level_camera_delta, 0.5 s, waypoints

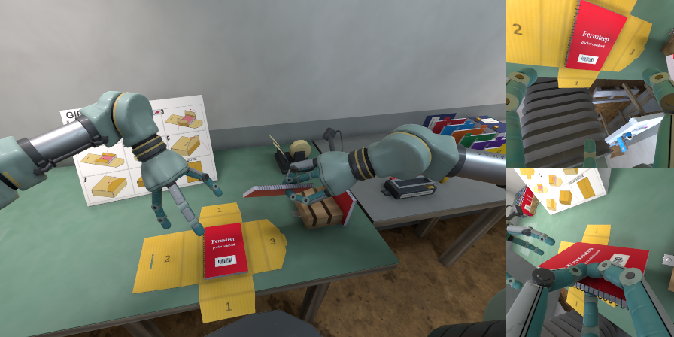R 87 364 393, -75 60 29, 60 79 -10, 4, tips 0 -9 145, 7 0 143, -11 9 146. L -128 387 328, 44 86 -26, 55 -3 83, 140, tips 0 78 147, 68 -39 146, -67 -39 147. Base. Camera 553, 0 62 78, 100 0 0

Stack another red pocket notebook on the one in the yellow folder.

R431501459537413496496t500513493i484497490m519484486 L535474521490490485499t500500500i500500500m500501500 B500500500
